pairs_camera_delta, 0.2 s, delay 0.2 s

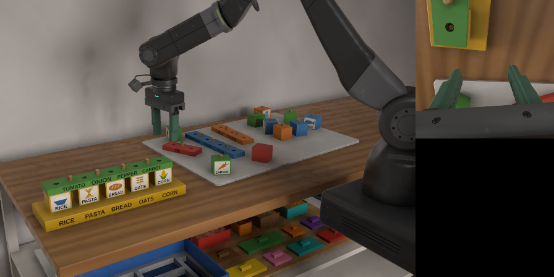R -114 -13 1270, -1 95 33, -69 -24 68, 60. Base. Camera 541, 1 -94 -33

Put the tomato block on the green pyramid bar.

position x=+75 y=-23 z=+87 rotation rx=+0.3 ry=-7.5 rz=-2.9 | base forward=+0 left=+0 turn_left=+0.0
